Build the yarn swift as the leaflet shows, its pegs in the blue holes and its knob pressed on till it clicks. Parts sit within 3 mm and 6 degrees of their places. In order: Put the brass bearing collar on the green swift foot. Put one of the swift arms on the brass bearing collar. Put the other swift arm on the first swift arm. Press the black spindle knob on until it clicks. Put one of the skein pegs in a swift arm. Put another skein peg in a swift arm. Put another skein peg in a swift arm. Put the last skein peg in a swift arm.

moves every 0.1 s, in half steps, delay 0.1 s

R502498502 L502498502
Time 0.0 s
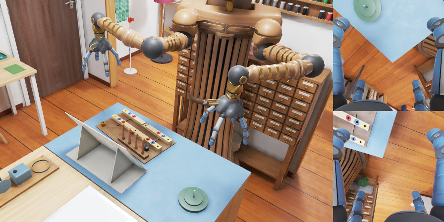C536 R414717671500600499458501591195t500390679i609500679m500609679r391500679e492653604 L575714522495600499419496559196t500610679i610500679m500390679r390500679e674650567

B500500497
B501499489
B503499477
B504498466
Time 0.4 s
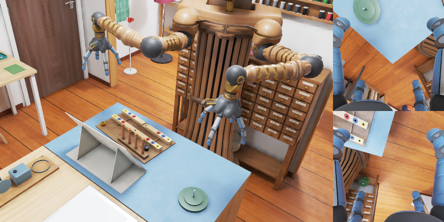C536 R413717677500600499461501592195t500390679i609500679m500609679r391500679e488653607 L569714522495600499421496561196t500610679i610500679m500390679r390500679e668650564

B505498456
B506497447
B507497438
L502498504 B508496432
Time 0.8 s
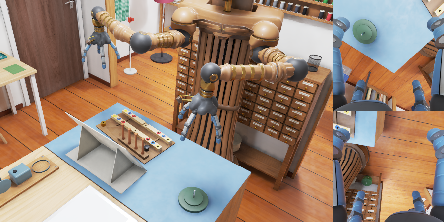C536 R408717704500600499476501597195t500390679i609500679m500609679r391500679e471653624 L538714527495600500432496573196t500610679i610500679m500390679r390500679e643650553

B509496427
B509496423
B509496422
B509495422
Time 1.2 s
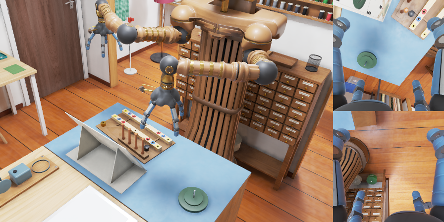C536 R409717745500600499498501600195t500390679i609500679m500609679r391500679e453653652 L496714543495600501450496587196t500610679i610500679m500390679r390500679e604650545

B508495424
B508496428
B508497434
R506496498 B507497440
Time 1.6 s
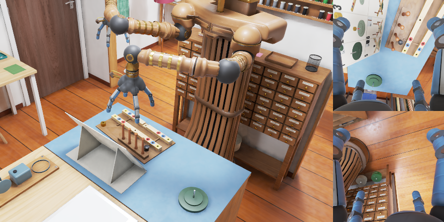C536 R419717783500600499520501598195t500390679i609500679m500609679r391500679e442653683 L460714568496600502470497595196t500610679i610500679m500390679r390500679e566649545

B506497448
B505498458
B503498469
B502499480
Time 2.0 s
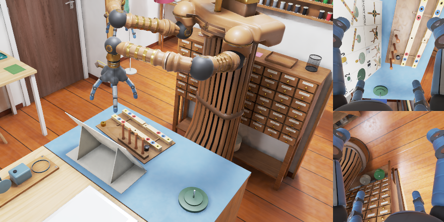C536 R430717805499600499533501594195t500390679i609500679m500609679r391500679e438653702 L441714586496600503483497598196t500610679i610500679m500390679r390500679e543649549

B501500491
hold
hold
hold
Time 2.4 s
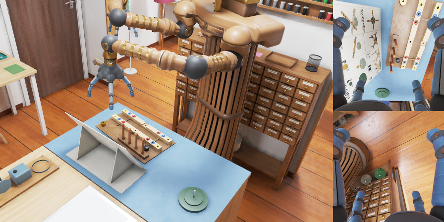C536 R431717807499600499534501594195t500390679i609500679m500609679r391500679e438653704 L439714587496600503485497599196t500610679i610500679m500390679r390500679e541649550

hold
hold
hold
hold
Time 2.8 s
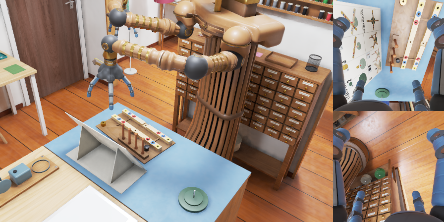C536 R431717807499600499534501594195t500390679i609500679m500609679r391500679e438653704 L439714588496600503485497599196t500610679i610500679m500390679r390500679e540650550

hold
hold
L504500504502500500500
L505504510504500500500
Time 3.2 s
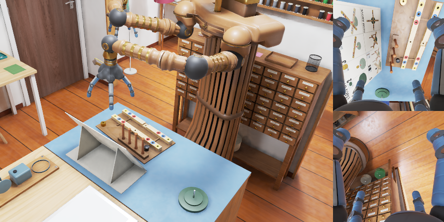C536 R431717807499600499534501594195t500390679i609500679m500609679r391500679e438653704 L439714588496600503485496599196t500610679i610500679m500390679r390500679e541650550

L503508516508498499500
L504512522510498499500e494514500
L506516528514498499500e496516498
L508516533518498499500e496522496
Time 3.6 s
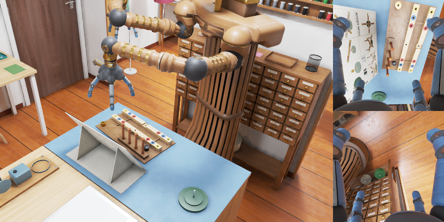C536 R431717807499600499534501594195t500390679i609500679m500609679r391500679e438653704 L439717593497599511483489598196t500610679i610500679m500390679r390500679e540652549

L509518541522496500500e496526494
L507518548524494500500e496528494
L508518554528494498500e494536494
L510518559532494496500e497542492
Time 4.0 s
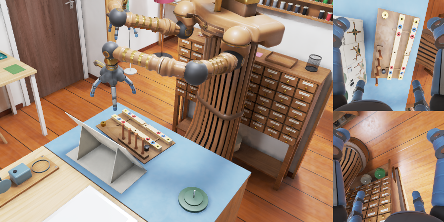C536 R431717807499600499534501594195t500390679i609500679m500609679r391500679e438653704 L440721604497596528479472594196t500610679i610500679m500390679r390500679e541657547

L511516565534492496500e499542492
L511512569536490495500e499544492
L511506573540488495500e497550492
L509500576544486493500e499554492
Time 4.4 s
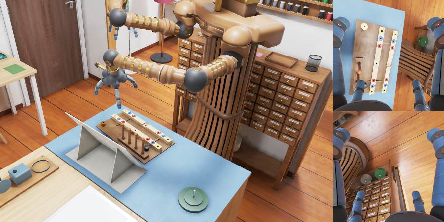C536 R431717807499600499534501594195t500390679i609500679m500609679r391500679e438653704 L442724620498586552471450582196t500610679i610500679m500390679r390500679e541665545

L509494576545484491500e501558492
L507486576547484489500e502560494
L505480576549482487500e502560496
L503474572553480484500e504566496
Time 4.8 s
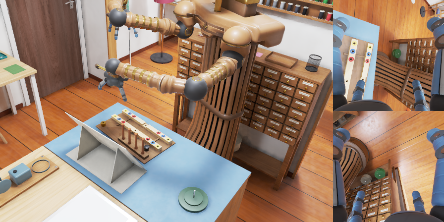C536 R431717807499600499534501594195t500390679i609500679m500609679r391500679e438653704 L443721638497564577457430557196t500610679i610500679m500390679r390500679e542676544

L500464564555478480500e508570495
L498458556555476478500e508570497
L491456549556476476500e510574499
L487452539558476472500e508578503
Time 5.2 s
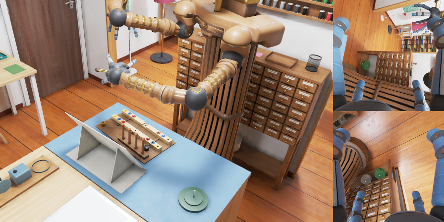C536 R431717807499600499534501594195t500390679i609500679m500609679r391500679e438653704 L441711652490530595437424518196t500610679i610500679m500390679r390500679e544689543

L482452527558474468500e510580505
L477454516558474464500e515580507
L472458504559476462500e517580509
L470464494559476458500e515582513
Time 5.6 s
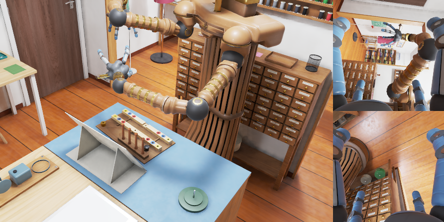C536 R431717807499600499534501594195t500390679i609500679m500609679r391500679e438653704 L435700656475494597420446476196t500610679i610500679m500390679r390500679e548704543

L463472485559476454500e517582515
L454482479559474450500e517576517
L444492476553474448500e513568519
L440500478541474453500e503552520
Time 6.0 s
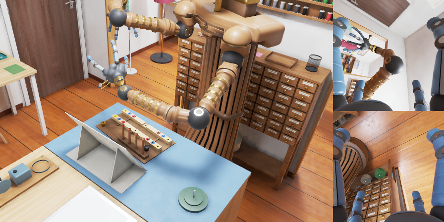C536 R431717807499600499534501594195t500390679i609500679m500609679r391500679e438653704 L423695651451471582415494448196t500610679i610500679m500390679r390500679e551718546

L443504482527474458500
L445506484517474463500
L449510486512474465500
L455514487510476465500
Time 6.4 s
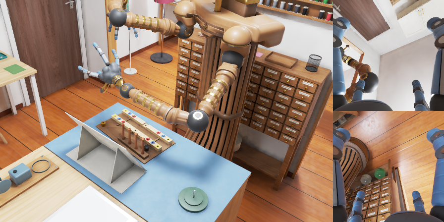C536 R431717807499600499534501594195t500390679i609500679m500609679r391500679e438653704 L410697648430477567429527435196t500610679i610500679m500390679r390500679e550721548

L461514487510476465500
L467518484508476465500
L473524484508476465500
L479526483508478465500
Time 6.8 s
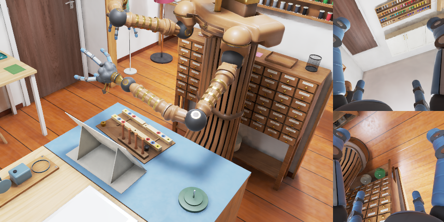C536 R431717807499600499534501594195t500390679i609500679m500609679r391500679e438653704 L401703644416494553451547427196t500610679i610500679m500390679r390500679e547721550

L485530485506478466500
L493532484506478466500
L499532486506480468500e485496509
L505532486504480468500e485496509
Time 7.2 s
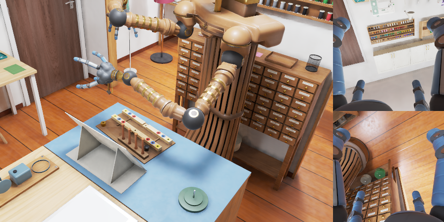C536 R431717807499600499534501594195t500390679i609500679m500609679r391500679e438653704 L398711640409514540476561424196t500610679i610500679m500390679r390500679e544720551

L511536487504480468500
L515534487504480470500
L519532487502482470500e484494507
L525532488502484470500
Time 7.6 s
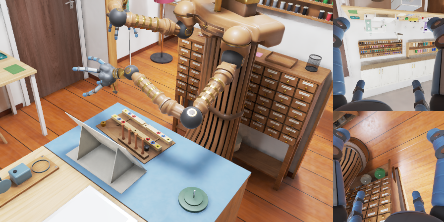C536 R431717807499600499534501594195t500390679i609500679m500609679r391500679e438653704 L401721636411537526505566425196t500610679i610500679m500390679r390500679e542720553

L529532490500484472500
L529528490500484474500e484492507
L531526490500484474500e485498509
L535526490498486474500e487496509
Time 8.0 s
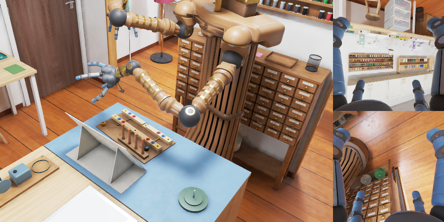C536 R431717807499600499534501594195t500390679i609500679m500609679r391500679e438653704 L407727634416552518524564427196t500610679i610500679m500390679r390500679e540719554

L535522490496486476500e486494507
L535520490498486478500e486494507
L535518490497488480500e488492505
L535516490497490480500e488494507
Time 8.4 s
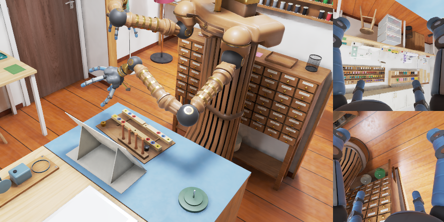C536 R431717807499600499534501594195t500390679i609500679m500609679r391500679e438653704 L415733631425565509541557429196t500610679i610500679m500390679r390500679e538718555

L535514492497490482500e490494505
L533512492497490484500e488494507
L532508492497492486500e490498507
L528506492497492486500e490498507
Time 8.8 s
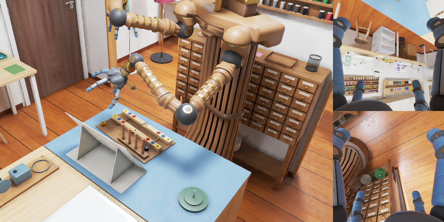C536 R431717807499600499534501594195t500390679i609500679m500609679r391500679e438653704 L422736629432574502552550431196t500610679i610500679m500390679r390500679e537717555

L526506492497492488500e490498507
L524504494497494490500e492498505
L522504494497496492500e494498504
L518502495498496494500e494496504
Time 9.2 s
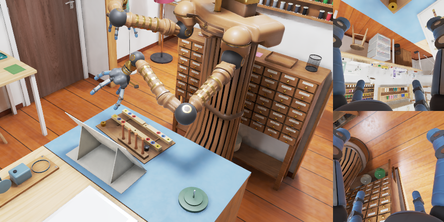C536 R431717807499600499534501594195t500390679i609500679m500609679r391500679e438653704 L427738628438579498559545433196t500610679i610500679m500390679r390500679e536717556

L514500497498496494500e494500504
L510500497e494500504
L506500498
hold
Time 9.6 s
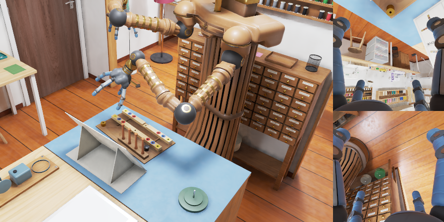C536 R431717807499600499534501594195t500390679i609500679m500609679r391500679e438653704 L428738627440580496561542433196t500610679i610500679m500390679r390500679e535717557

hold
L504498500
hold
L506496500
L506496500
hold
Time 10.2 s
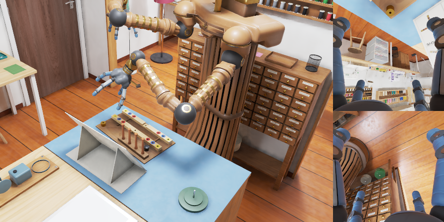C536 R431717807499600499534501594195t500390679i609500679m500609679r391500679e438653704 L429738627440580496561542433196t500610679i610500679m500390679r390500679e535717556

hold
L502500500500500496500t500494500i494500500m500506500r506500500
L498504500501500492500t500489500i489500500m500511500r511500500
L496506498501500490500t500489500i488500500m500512500r512500500
L496506498501500488500t500491500i489500500m500511500r511500500
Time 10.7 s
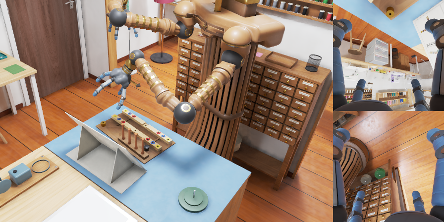C536 R431717807499600499534501594195t500390679i609500679m500609679r391500679e438653704 L428739627444583496563540433183t500601679i601500679m500399679r399500679e533716557

L494506498501500488500t500494500i489500500m500511500r511500500
L494508500501500486500t500495500i489500500m500511500r511500500
L494510500501500484500t500495500i489500500m500511500r511500500
L494508498501500486500t500493500i489500500m500511500r511500500
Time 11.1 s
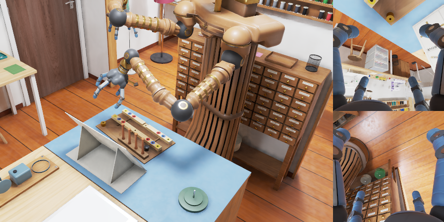C536 R431717807499600499534501594195t500390679i609500679m500609679r391500679e438653704 L427741627453588497567534434161t500593679i588500679m500412679r412500679e529713560

L494508496501500486500t500492500i489500500m500511500r511500500
L494508498501500486500t500491500i488500500m500511500r511500500
L494508500501500486500t500491500i488500500m500512500r512500500
L494510498501500486500t500491500i488500500m500512500r512500500
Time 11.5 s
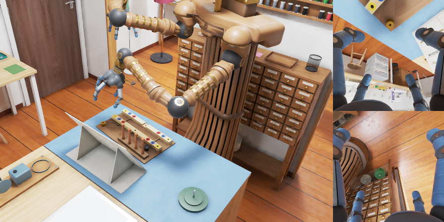C536 R431717807499600499534501594195t500390679i609500679m500609679r391500679e438653704 L425743627463593498570527434137t500582679i574500679m500426679r426500679e525711563

L492510499501500484500t500491500i488500500m500512500r512500500
L492508499501500484500t500491500i488500500m500512500r512500500
L494508500501500486500t500490500i488500500m500512500r512500500
L494508498501500486500t500488500i488500500m500512500r512500500
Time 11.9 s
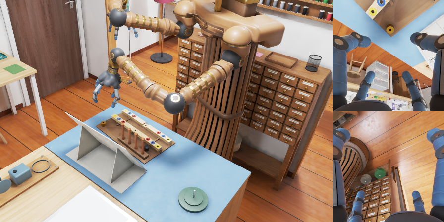C536 R431717807499600499534501594195t500390679i609500679m500609679r391500679e438653704 L423746627474597498573518434111t500571679i560500679m500440679r440500679e520708568

L494510498501500486500t500488500i487500500m500513500r513500500
L494510498501500486500t500488500i487500500m500513500r513500500e477484522
L494510498501500486500t500487500i487500500m500513500r513500500
L492508499501500486500t500487500i487500500m500513500r513500500
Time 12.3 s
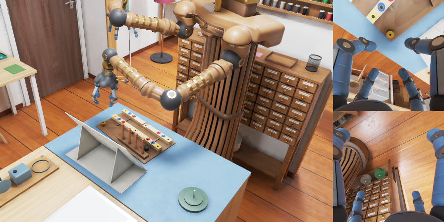C536 R431717807499600499534501594195t500390679i609500679m500609679r391500679e438653704 L421749627485599499574511434081t500556679i545500679m500455679r455500679e516705572

L494508498501500488500t500487500i489500500m500512500r512500500
L496506500499500488500t500487499i494500499m500506499r506500499
L496504498499500490500t500487499i496500499m500504499r504500499
L498504500501500492500t500496498i492500497m500507497r507500497
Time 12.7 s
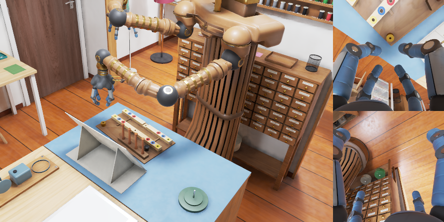C536 R431717807499600500534501594195t500390679i609500679m500609679r391500679e438653704 L420751627496600500575503434052t500539679i533500679m500467679r467500679e511703577

L500504498502500494500t500490495i480500491m500520491r520500491
L500502500500500496500t500497501i500500501m500500501r500500501
Lt500493498i493500497m500507497r507500497
L502498500t500505503i511500505m500489505r489500505
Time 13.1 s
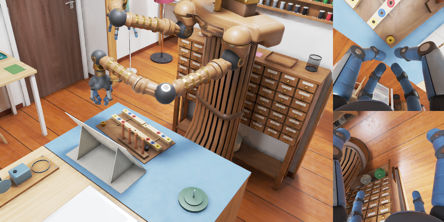C536 R431717807499600499534501594195t500390679i609500679m500609679r391500679e438653704 L419752627500600500575500434034t500530677i523500676m500477676r477500676e510703579

Lt500501501i504500502m500496502r496500502
Lt500502502i508500503m500492503r492500503
L504502498t500502501i506500501m500494501r494500501
L504516498
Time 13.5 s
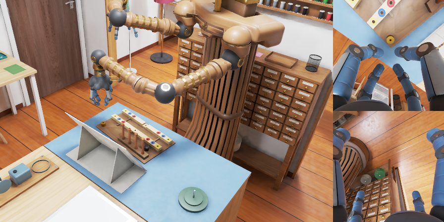C536 R431717807499600499534501594195t500390679i609500679m500609679r391500679e438653704 L419752627500600500575500434041t500531678i529500678m500471678r471500678e510703579

L504534496500498500500
L502548496
L502556496i501500500
L504560496500500500500e504526506
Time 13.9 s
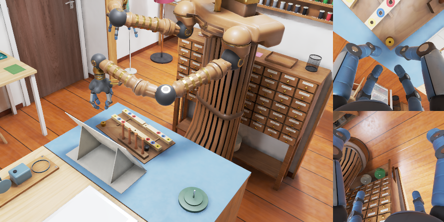C536 R431717807499600499534501594195t500390679i609500679m500609679r391500679e438653704 L419760626500600500576500435048t500534679i533500679m500467679r467500679e511708580

L504560494e504524506
L502556496e505524508
L504552496e503524508
L504542496e503522508
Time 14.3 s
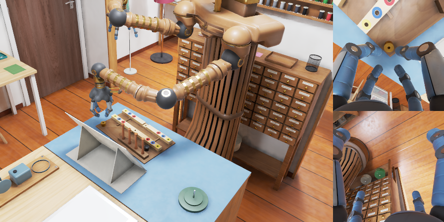C536 R431717807499600499534501594195t500390679i609500679m500609679r391500679e438653704 L419774625501600500576500435048t500534679i534500679m500467679r467500679e513714580

L504530496e499514508
L504516500
hold
hold
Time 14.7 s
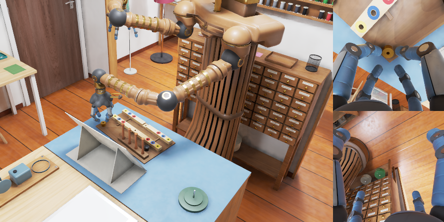C536 R431717807499600499534501594195t500390679i609500679m500609679r391500679e438653704 L419780625501600500576500435048t500534679i534500679m500467679r467500679e513716580

L502496500500498500500
hold
hold
L504512500
